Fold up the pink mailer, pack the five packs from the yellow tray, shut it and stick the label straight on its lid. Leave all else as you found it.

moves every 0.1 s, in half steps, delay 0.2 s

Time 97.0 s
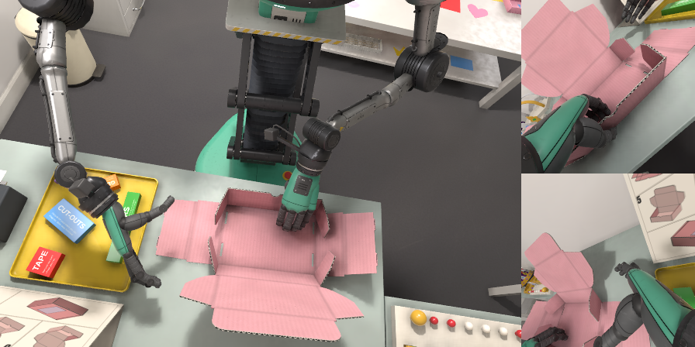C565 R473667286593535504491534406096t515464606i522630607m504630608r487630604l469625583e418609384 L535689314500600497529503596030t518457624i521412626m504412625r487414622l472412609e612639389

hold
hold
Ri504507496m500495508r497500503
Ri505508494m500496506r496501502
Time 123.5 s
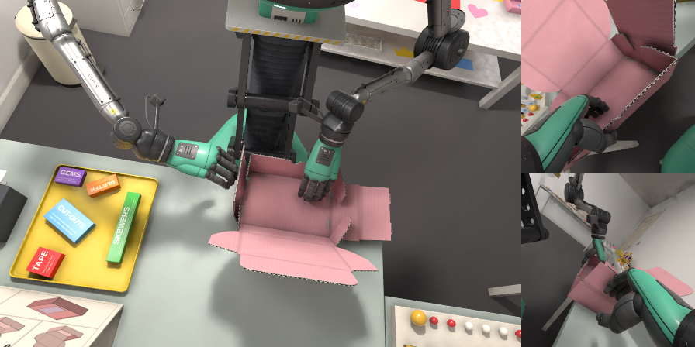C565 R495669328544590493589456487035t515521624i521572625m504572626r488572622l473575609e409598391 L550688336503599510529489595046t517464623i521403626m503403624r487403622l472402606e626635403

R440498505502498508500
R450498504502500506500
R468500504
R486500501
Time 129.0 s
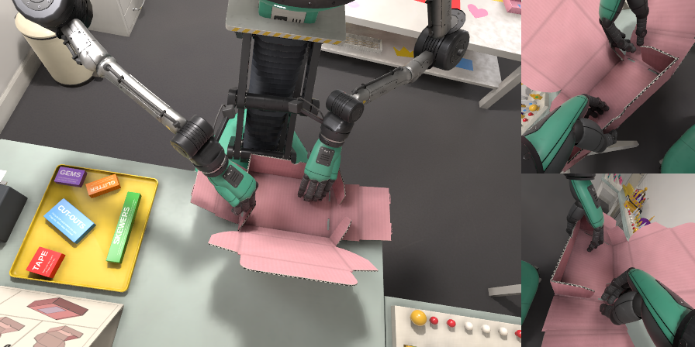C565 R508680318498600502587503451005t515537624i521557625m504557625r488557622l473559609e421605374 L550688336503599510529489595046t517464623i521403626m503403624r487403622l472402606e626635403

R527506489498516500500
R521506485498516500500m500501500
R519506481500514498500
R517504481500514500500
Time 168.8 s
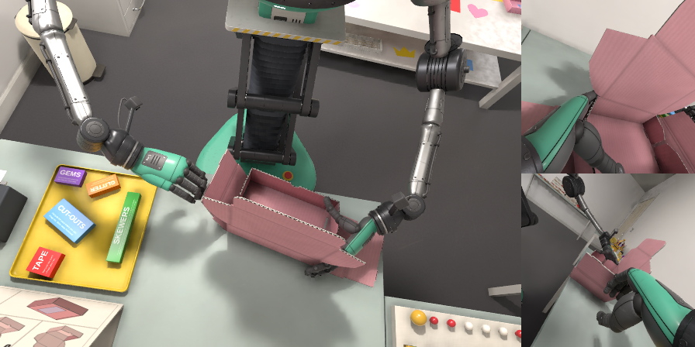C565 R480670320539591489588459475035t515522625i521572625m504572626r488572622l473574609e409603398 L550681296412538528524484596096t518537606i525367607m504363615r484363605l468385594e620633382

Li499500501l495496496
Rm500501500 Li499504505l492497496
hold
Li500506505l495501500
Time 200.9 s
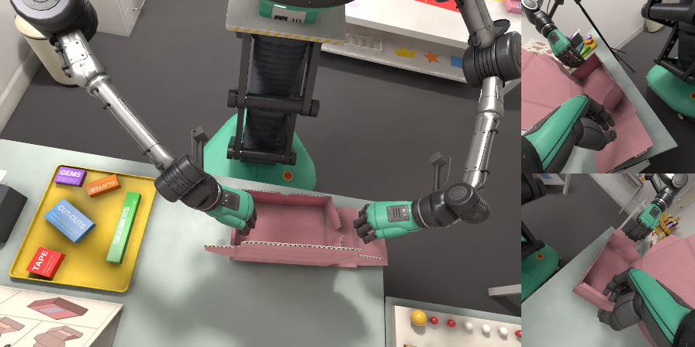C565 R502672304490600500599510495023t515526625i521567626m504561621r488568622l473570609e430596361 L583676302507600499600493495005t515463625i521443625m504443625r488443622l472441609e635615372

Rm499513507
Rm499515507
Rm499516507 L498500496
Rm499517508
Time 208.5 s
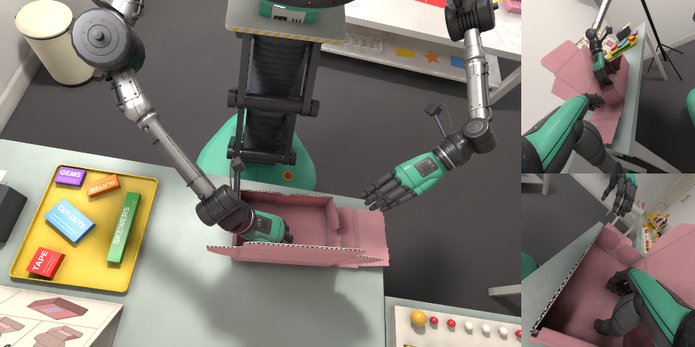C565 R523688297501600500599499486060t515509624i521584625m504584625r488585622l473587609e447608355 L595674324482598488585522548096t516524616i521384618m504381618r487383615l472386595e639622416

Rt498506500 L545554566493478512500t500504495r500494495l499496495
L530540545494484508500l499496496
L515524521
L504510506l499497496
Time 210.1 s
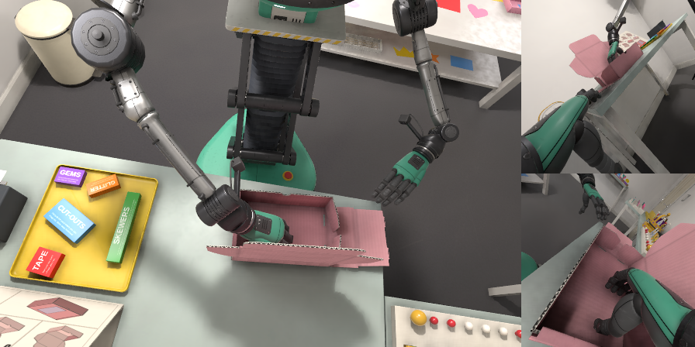C565 R523688297500600500599500486060t515509625i522585625m504584625r488585622l473587609e447608355 L606702333463585462560553560096t515536606i521370607m504370608r487369604l469375583e615636433

Rt499505500 L478490467
L479480477
L479476483502502500500
Rt499503500 L485474489502504498500m500499500
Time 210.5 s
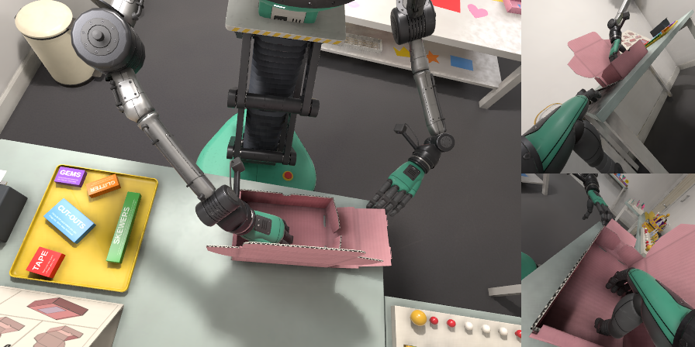C565 R523689297501600500599499486059t514511624i521585625m504584625r488585622l473587609e447608355 L601701326463585462560553560096t515536606i521370607m504370608r487369604l469375583e614638428

Rm500504501 L490476493502506498500
L492484496e514492501
Rt500503501
Rt500502501m500504502
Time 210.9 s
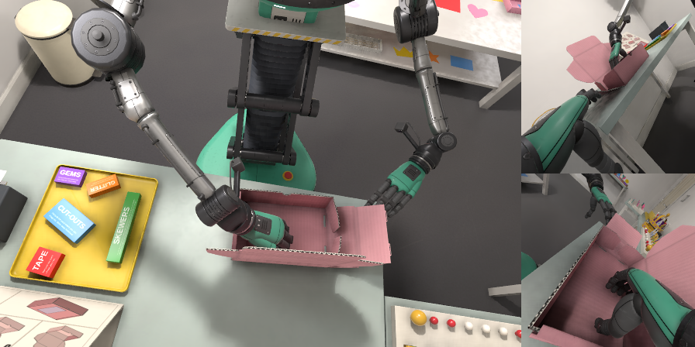C565 R523689297501600500599499486059t514511624i521585625m504584625r488585622l473587609e447608355 L598696324463585464562552559096t515536606i521370607m504370609r487369604l469375583e616637428

Lm500498499
L498500496
Rt500501500 L492498494502502498500
L482496493502506496500
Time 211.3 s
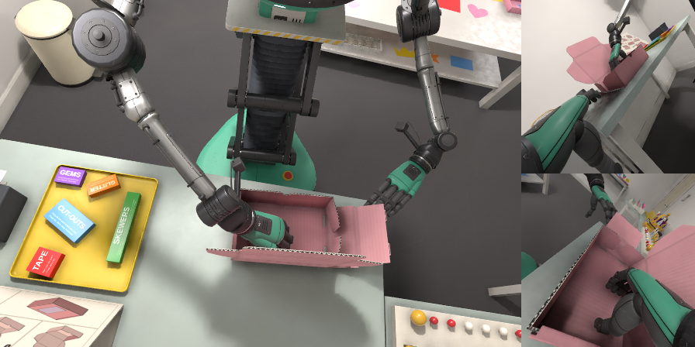C565 R523688297500600500599500486059t515511625i521585625m504584625r488585622l473587609e448607355 L598696324463585464562552559096t515536606i521370607m504370609r487369604l469375583e617637428

L480492491502508496500m500499499
Rt500501500 L482490491504508498500
L486488493504508498500
Rt500500501m500505501 L488490495502508498500m501500499
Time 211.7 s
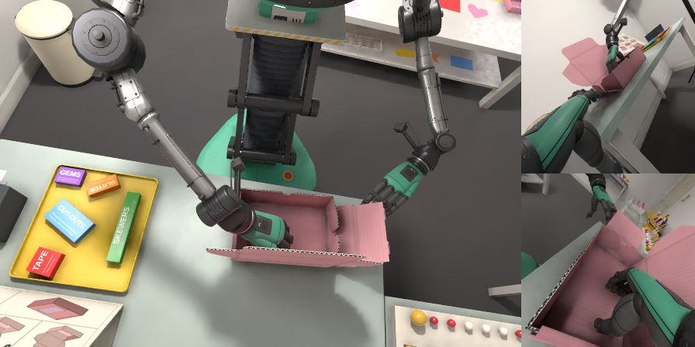C565 R523688297501600500599499486059t515511624i521585625m504584625r488585622l473587609e448608355 L594694323463587466565550557096t515536606i521370607m504369608r487369604l469375583e618636427

L492494496m501500500
Lm500501500
Rt500499500
Li501500499
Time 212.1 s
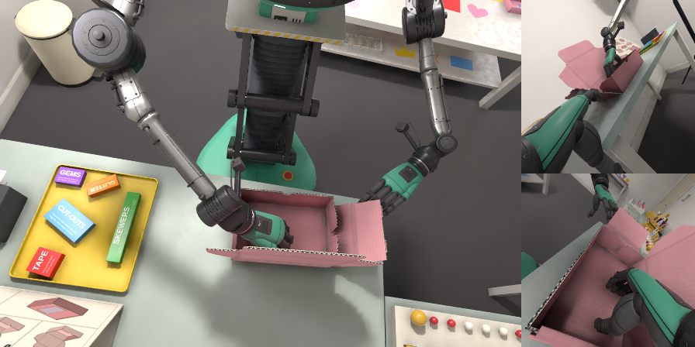C565 R523688297500600500599500486059t515511625i521585625m504584625r488585622l473587609e448607355 L592693323462587469568549555096t515536606i520370607m504369607r487369604l469375583e620636426

Rt501499499m500506501 L500500498502502500500
Rt501498499 L502492494502506498500
L502484490502512496500
L501480488502514496500i501498499
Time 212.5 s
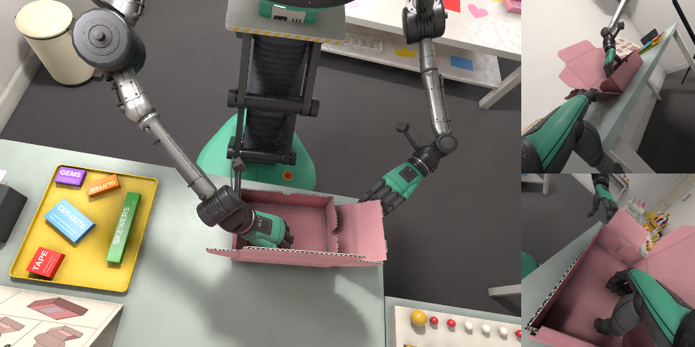C565 R523689297500600500599500487059t515510624i521585625m504584625r488585622l473587609e448607355 L592693323462587470568548554096t515536606i521371607m504370608r487369604l469375583e620636425

Rm499506502 L503480488504516496500
Rt501498501i501499500 L503480488504516496500
L503478488504516496500
L502480490502516496500
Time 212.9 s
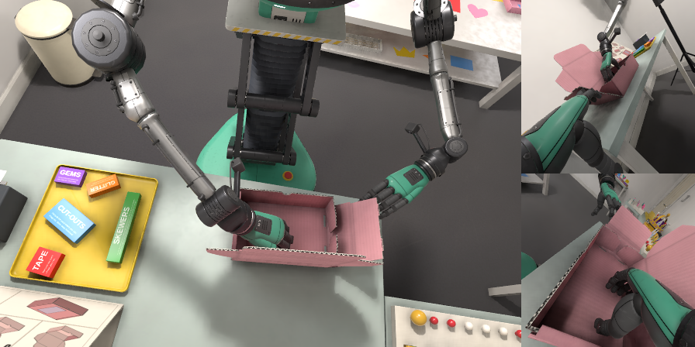C565 R523689297501600500599499487059t515510624i521585625m504584625r488585622l473587609e448608355 L593689321462589475575545548096t515536606i521371607m504370608r487369604l469375583e624634421

L502482490502514496500i500498499
Ri499500500 L500490492
Rt501497500
Rm500507501
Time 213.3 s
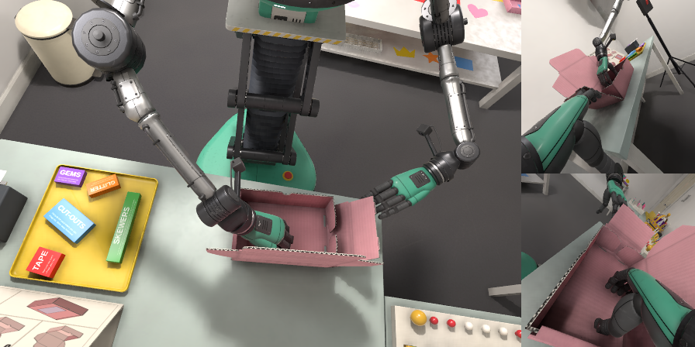C565 R523688297500600500599499487059t515510624i522584625m504584625r488585622l473587609e448608355 L593685319463591480581542541096t515536606i521370607m504370608r487369604l469375583e628633416

Li500499500
L500500496t500498503i500502503m500502503r500503503l501502503
L495490488502506500500t500492508i500509508m500508508r500509507l502507508
Rt502496501 L491482478502514498500t500489510i500514511m500511510r500512510l502509510
Rm499507502 L487476473500516498500t500489507i500515510m500513509r500512509l502510510
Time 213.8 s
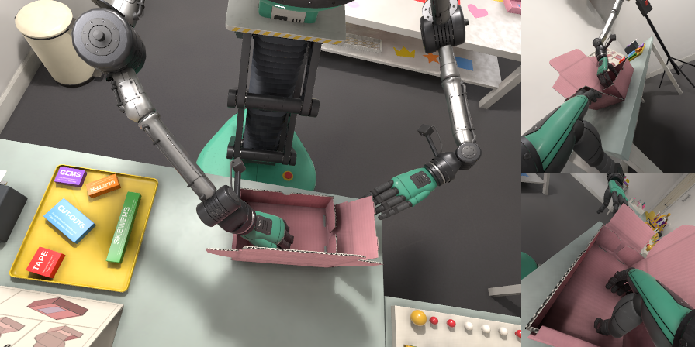C565 R523689297500600500599500487059t515510624i521584625m504584625r488585622l473587609e448608355 L593684319462591480581542540096t515535608i521371609m504371609r487371606l470376584e628632415

L487478473500516498500t500492505i500514509m500513509r500512508l501510508
L485478473502516498500i500514507m500512507r500512507l500511508
L483480473502516498500t500497502i500514505m500511505r500512505l500510507
L483482473500516498500t500497502i500513503m500512502r500511503l500510507
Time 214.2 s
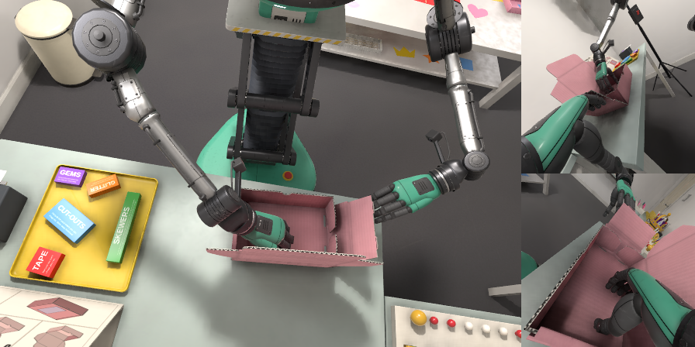C565 R523688297500600500599500487059t515510625i521584625m504584625r488585622l473587609e448607355 L591680314462591485586541531096t515522617i521389622m504388622r487386617l472389597e630632408

L483484473500516498500t500495503i500509501m500511501r500510501l500508505
Rt502496500m500507501 L481484473502516498500t500491504i500510500m500512500r500511500l500506504
L479486473502516500500t500489504i500511500m500512500r500513500l500506503
L479486475500516500500t500487503i500511500m500511500r500513500l501509504
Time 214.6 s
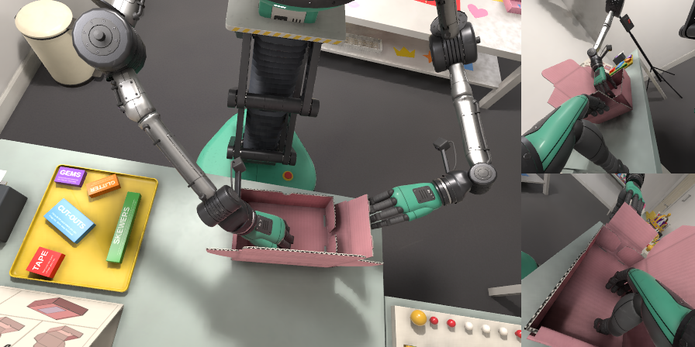C565 R523688297500600500599500487059t515510625i521584625m504584625r488585622l473587609e448607355 L587676310461592490589540521096t515517621i521405626m504403626r488400621l472400605e630631399

Rt502495499 L477488475500516498500t500490502i500511500m500512500r500513500l501511503
L477488475500516498500t500489501i500511500m500512500r500512500l500511502
L475488477500516498500t500488500i500511500m500512500r500512500l500511500
L475488479500516498500t500489500i500505500m500506500r500505500l500511500
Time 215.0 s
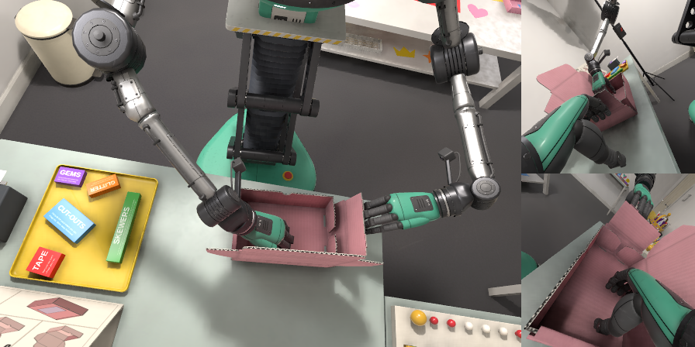C565 R523689297500600500599500487060t515510624i521584625m504585625r488585622l473587609e448607355 L582673305461592495591539511069t515503625i521419626m504419626r488417621l473412609e628631389

L477488479502516498500t500490500i500504500m500503500r500505500l500504500
Rt501496501 L479490479502516498500t500489500l500504500
Ri501500500 L483494483500516498500t500489500
Rm499507502 L491498488500510498500t500499500i500501500
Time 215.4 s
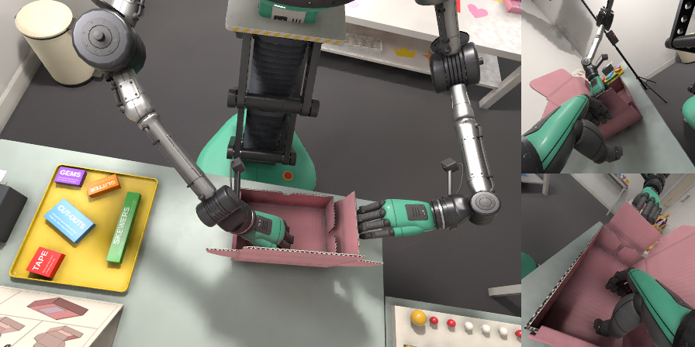C565 R523689297501600500599499487060t515509624i521584625m504585625r488585622l473587609e448608355 L578671301462592500592538500047t515490625i521427626m504428626r488426621l473423609e624629380

Lt501490499i500506499m500503499
Rm499506502 Lt502477495i500513497m500507498
L498500498t502469491i499516495m500508497
Lt499503501i500494501m500496501
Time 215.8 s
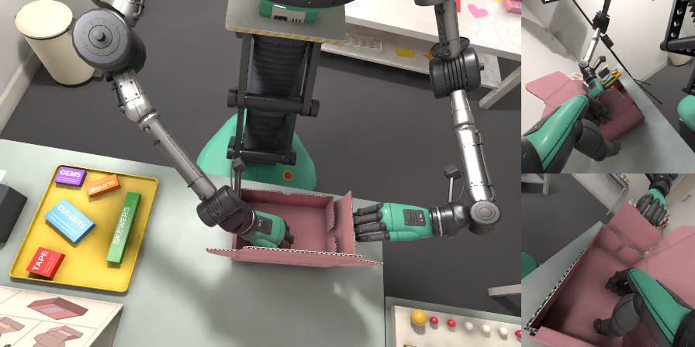C565 R523688297500600500599500487060t515509625i522584625m504585625r488585622l473587609e448608355 L576670300463593502593537495034t516480624i521432625m504430625r488427621l473425609e622628375

Lm500492502
Lm500491503
Lm500494501
hold
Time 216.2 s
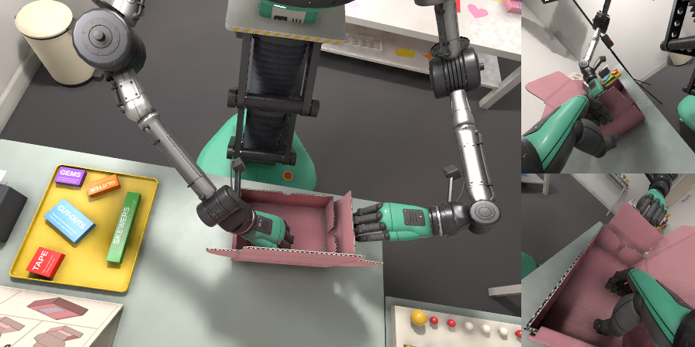C565 R523688297501600500599499487060t515509625i522584625m504584625r488585622l473587609e448608355 L576670300463593502593537495030t515474624i521430625m504429625r488427621l473425609e622628375

L496500498500500502500t500501500m500498500
L492500500500500508500m500499500
Rt501497500 L486500501501500512500
L484500501501500514500m499500500
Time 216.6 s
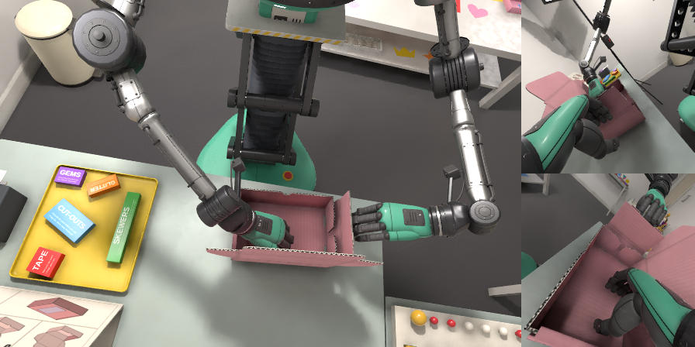C565 R523688297501600500599499487060t515509625i522584625m504584625r488585622l473587609e448608355 L576670300462592502592538495036t515478625i521428626m504426626r488427621l473425609e622628375

L484500499501500514500m500501500
Rm500507501 L484500499501500514500
L484502501501500516500
L484504501501500516500
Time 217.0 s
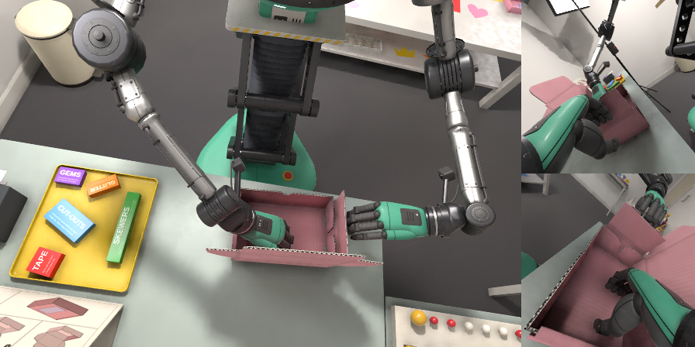C565 R523688297501600500599499487060t515509624i522584625m504584625r488585622l473587609e448608355 L572670300453588502588547495035t515478625i521428626m504427626r488427621l473425609e620630375

L484508501501500514500m500500499
L484510499501500514500
Rm500506502 L484512499503502514500
L482514499503502514500
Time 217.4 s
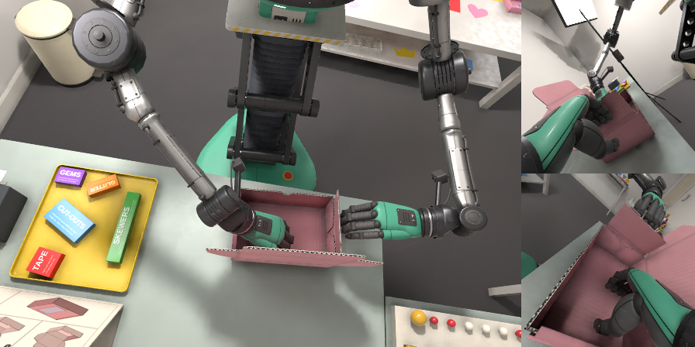C565 R523689297500600500599500487060t515509624i522584625m504585625r488585622l473587609e448608355 L569670301444583502583556495034t515478625i521428626m504428625r488427621l473425609e617631375

L478516499m500499501
L472520499500500498500
L474518499500500492500i500497501
hold
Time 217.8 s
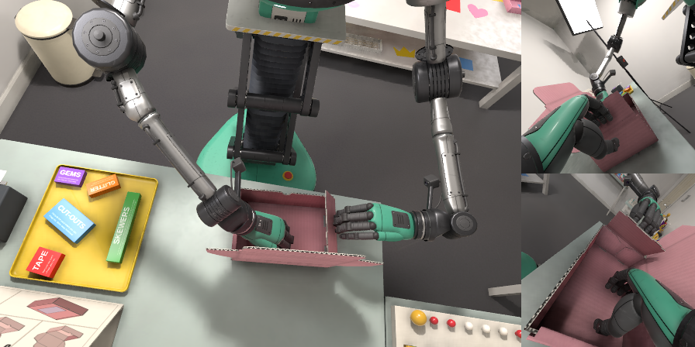C565 R523688297501600500599499487060t515509624i522584625m504584625r488585622l473587609e448608355 L565672301437578503578563495034t515478625i521430625m504428625r488428621l473425609e614632374

Li500495501
hold
hold
L492506498500500492500i500497500
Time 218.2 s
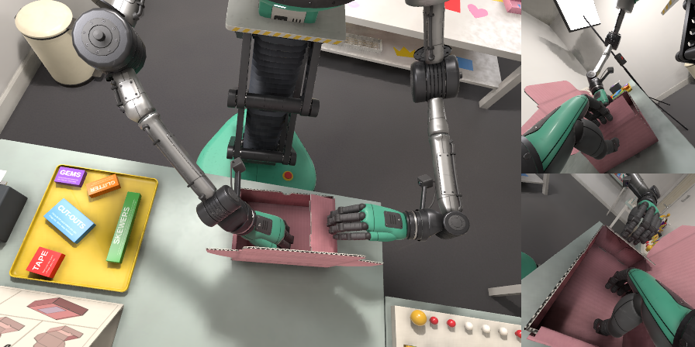C565 R523688297501600500599499486060t515509624i522584625m504585625r488585622l473587609e448608355 L563673301439579503579561495034t515478625i521429625m504428625r488428621l473425609e613633374

Rt500498500 L488508499499500488500
L486510501499500484500
L488510501501498484500i500502500
Rm499506501 L490508498501498484500
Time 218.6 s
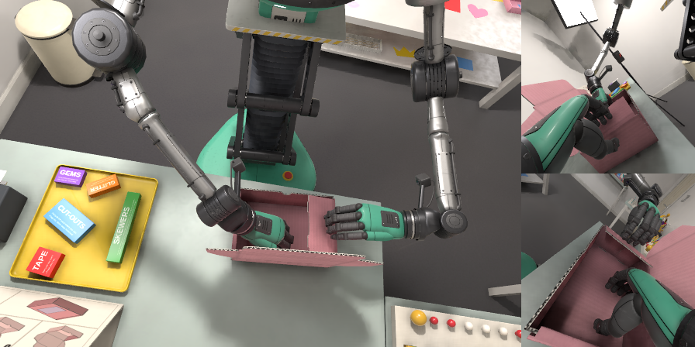C565 R523688297501600500599499486060t515509624i522584625m504585625r488585622l473587609e448608355 L562674301443582502582557495035t515478625i521426626m504430624r488428621l473425609e613633375

L492506498499500484500
L492506498499500484500m500498502
Rm500505501 L492508498499500484500m500498502
L494510498501500484500
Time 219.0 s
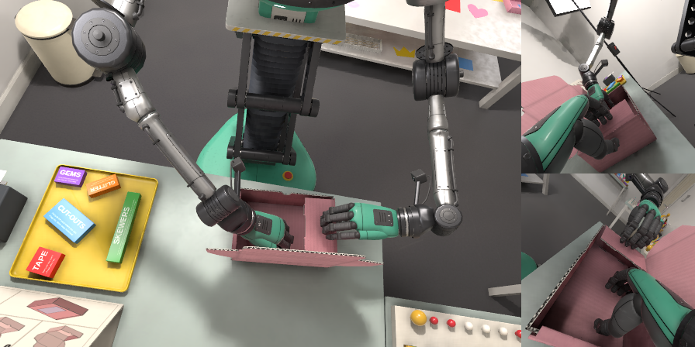C565 R523689297501600500599499486060t515509624i522584625m504585625r488585622l473587609e448608355 L560675301452588502588548495034t515478625i521428626m504429625r488428621l473425609e614633376

L496508498501500484500m500498501
L498508498499500486500
Ri499500500 L498508498499500486500m500499500
L496510498499500484500
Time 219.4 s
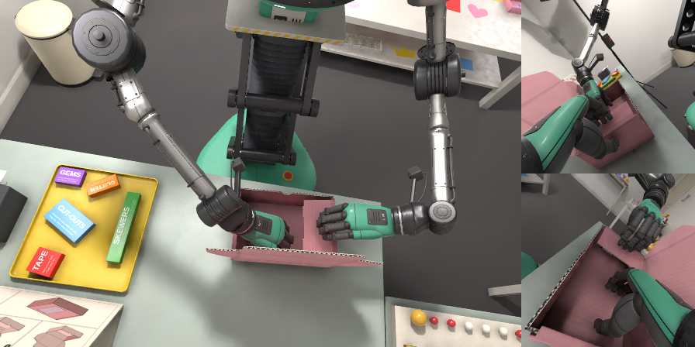C565 R523689297500600500599499486060t515509624i522584625m504585625r488585622l473587609e448608355 L560676301461592502592539495035t515478625i521428626m504427626r488428621l473425609e615633376

L496510498499500484500m500501500
L496510498499500484500e510494496
Rm500504501 L498510498501500484500
L498510498501500484500i500501500m500501500
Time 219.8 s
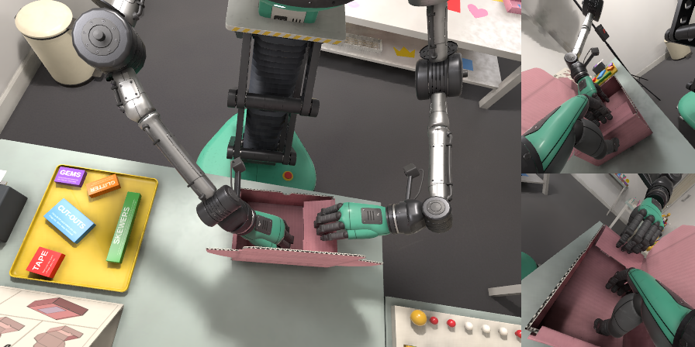C565 R523689297500600500599499486060t515509624i521584625m504585625r488585622l473587609e448608355 L559677301470596501595530494036t515478625i521428626m504427626r488428621l473425609e616632375

Rm500504502 L498512498499500484500
L498514498499500484500
L498512498499498486500m500502500
L498512498501498486500
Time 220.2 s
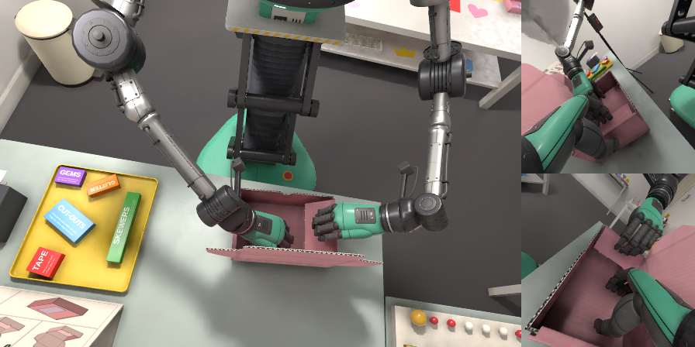C565 R523689297500600500599499487060t515509624i521584625m504585625r488585622l473587609e448608355 L559679301481598500598519494035t515478625i521428626m504427625r488428621l473425609e617631374

L500512498501500484500
L500512496499500484500
L498512498499500484500
Rm500504501 L498512498499500486500i500500499
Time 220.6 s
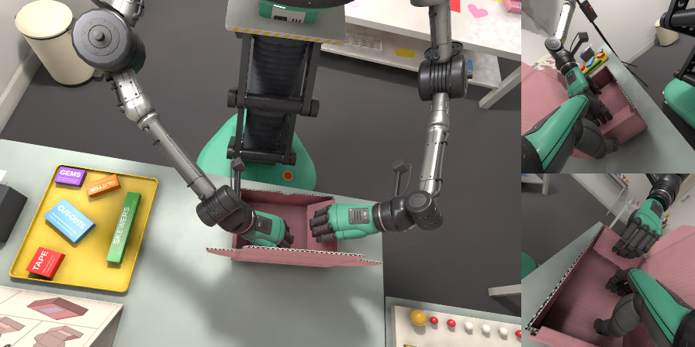C565 R523688297501600500599499487060t515509624i521584625m504585625r488585622l473587609e448608355 L559680301490600500599510494035t515478625i521428626m504428625r488428621l473425609e617630373

L498510498499500488500
L500508498500500492500
hold
Rt501498501m500503502
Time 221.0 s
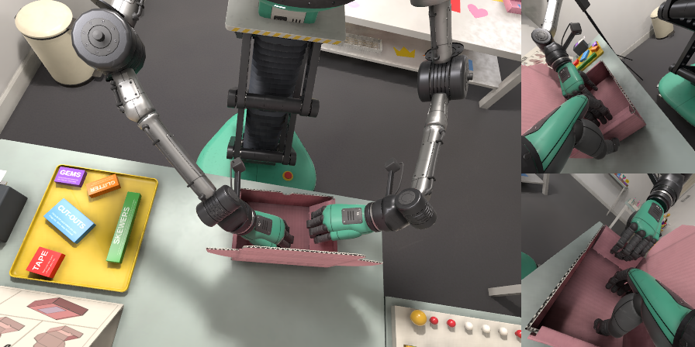C565 R523689297501600500599499486060t515509624i521584625m504585625r488585622l473587609e448608355 L558682301499600499600501495035t515478625i521428625m504428625r488428621l473425609e616630372

Li500500501
L502502498502500498500t500497500i500497501r500502500l500503500
L502506496502500494500t500494500r500505500l500505500
Rt500502500i500497500m500499500 L502510496500500490500m500501500
Rt500510499i500494500m500497499 L502514496499500488500t500495500r500504500l500505500
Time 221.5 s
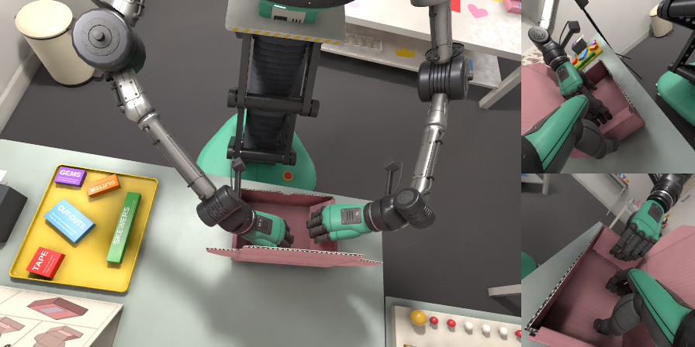C565 R523688297501600500599499487060t515509625i521584625m504584626r488585622l473587609e448608355 L559682301501600499600499494034t515476625i521427626m504428626r488429621l473427609e616630372

Rt501518498i500490500m500495499 L502514496499500488500t500498499i500502499r500499500l500502500
Ri500493500 L502514496501500488500t501495498i500505499m500503499r500501500
Rt501513499i500497500m500498500 L502514496501498488500t501495498
Rt500504500i500498500m500501500 L502514496499500488500t500495499r500501500
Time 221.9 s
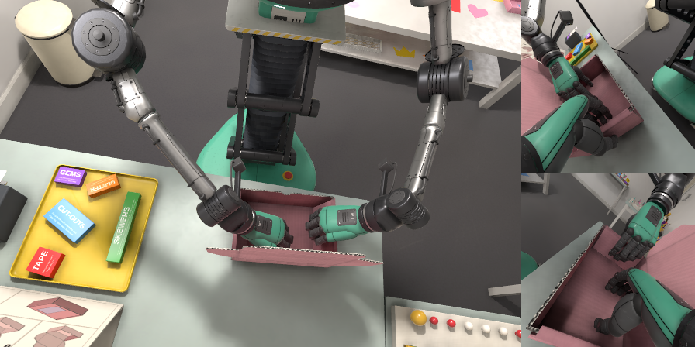C565 R523688297500600500599500487053t515513624i521581625m504581625r488585622l473587609e448608355 L559684301508600499599492494030t515472624i521427625m504428625r488431621l473431609e615629370

Rt500499500i500499500m500502500 L502514496499500488500t500495499i500502500r500501500
Rt500497500i500501500m500502500 L502512496499500488500t500495499i500502500m500502500r500502500
Rt500496500 L502510496499500488500t500494499i500503500m500503500
Ri500502500m500502500 L502510496i500504500l499501500
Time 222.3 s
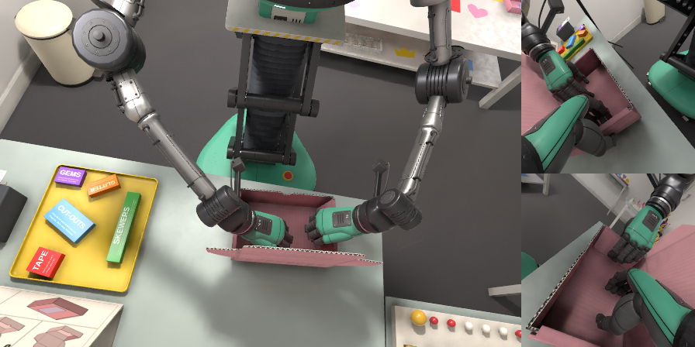C565 R523689297500600500599500487049t515517624i520580625m504582625r488585622l473587609e448608355 L560686301517599499598483494023t515469623i521430625m504430625r488432621l473431609e614629369

Rt500495501 Lr500502500
Rt500494501 Lt500493498
Ri501502501
Lt500489497i500505499m500504499r500503499
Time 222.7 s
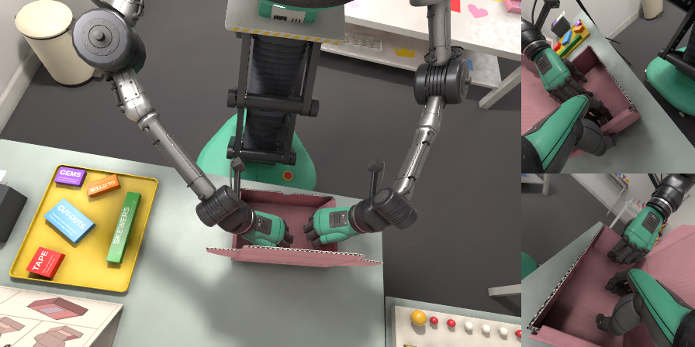C565 R523689297501600500599499486049t515517624i520581625m504583625r488585622l473587609e448608355 L560686301520598498598480494023t516469624i521431625m504431625r488433621l472432609e614629368

Rt500494501 L506508496502498504500t500487496i499506498
Ri501504500 L508506496502498510500t500485496i499508498m500506499l500501500
L508506498501500516500t500484495
L508504498501500518500t500484495i500508498
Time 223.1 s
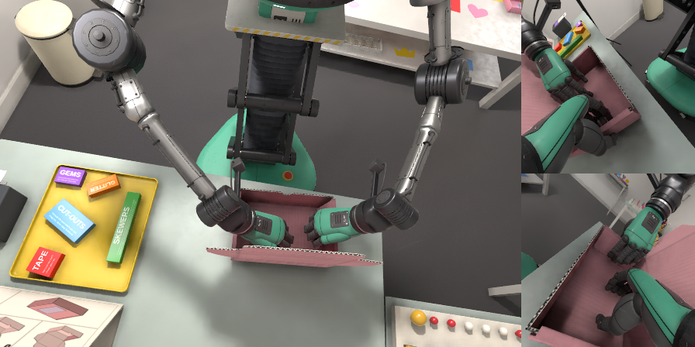C565 R523688297501600500599499486050t515517624i521580625m504584625r488585622l473587609e448608355 L560686301518598499598482494021t516468623i521432625m504431625r488434621l472432609e614629368

Rt500493500i500503500 L506504498501500518500t501484495i500510498m500507498r500504499l500501500
L506502496501500518500t501484494i500511497
L506502496501500518500t501483494i500511497m500508497r501505499l500501500
L504500498501500520500t501483494i500511497l500501500
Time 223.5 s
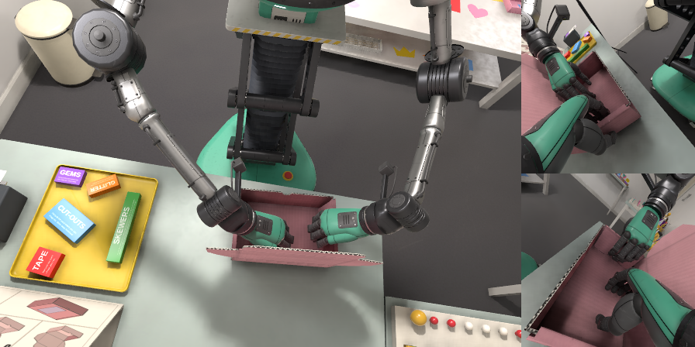C565 R523689297500600500599500487050t515516624i521580625m504583625r488585622l473587609e448608355 L561687301506600499600494494017t515465623i521433625m504433625r487434621l472433609e615630370

L504498498501500520500t501483494i499511497m501507498r501505499
L502498498501500520500t501482493i499511497l500501500
L502498496501500518500t501482493i499511497m501506498r500505499l500502500
L502498498501500518500t502481492i500511496m500506498
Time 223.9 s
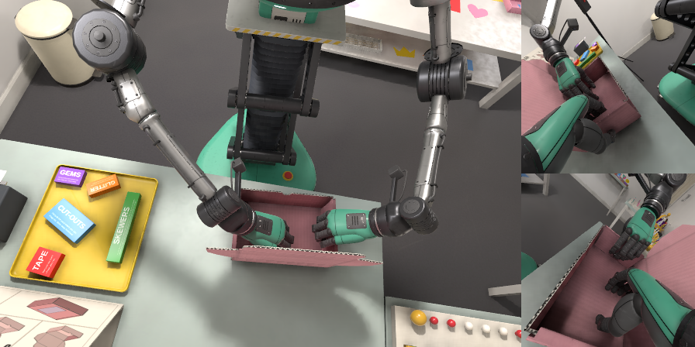C565 R523689297501600500599499487051t515516624i521580625m504583625r488585622l473587609e448608355 L562686300493600500600507494010t515462622i521437624m504436624r488437621l472434609e616630372

L500496498501500518500t502480492i500511496m500506498r500505498l500502500
L500496498501500520500t502480491i500511496r500505498l500502500
L500494496501500520500t502478490i499512496m500505498r500502500
L500494498501500520500t502477489m500506498l500502500
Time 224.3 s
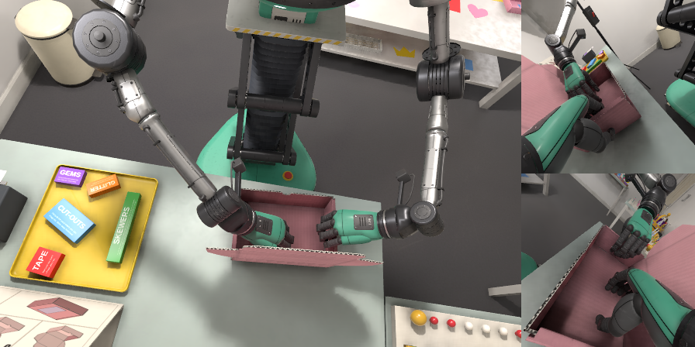C565 R523689297501600500599499487051t515516624i521580625m504583625r488585622l473587609e448608355 L562686300481598500598519494004t515459622i521440623m504440624r488439620l472436609e616631373

L500494498501500518500t503476489i499513495
L498494496501500516500t503474488i500515494m500507497r500504499l501503499
L498492496t503473487m500508497r500505498l501504499
Li500516493
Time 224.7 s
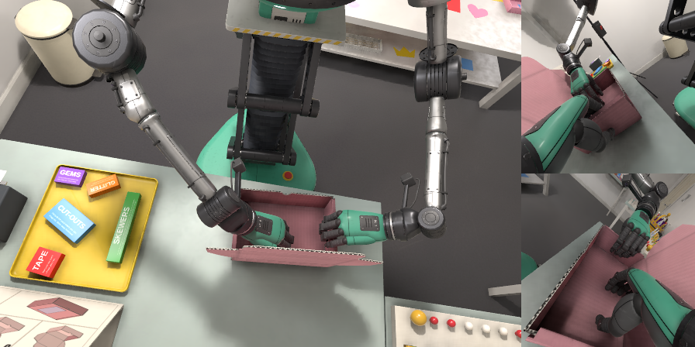C565 R523689297501600500599499487051t515516623i521580625m504583625r488585622l473587609e448608355 L562686301469595502595531494004t515459622i520440624m504440624r488439621l472436610e615632374

Lt504471485m500508496l501503499
Li499517493m501508496l501504499
L498494496t503477489i499513495m501506497r501504499l501503500
Lt501492497i500504498m500502499r500501500l500501500
Lt500501500i501499500m499499500r500499500l500499500
Lt500501500i501498500m499499500r500498500l500499500
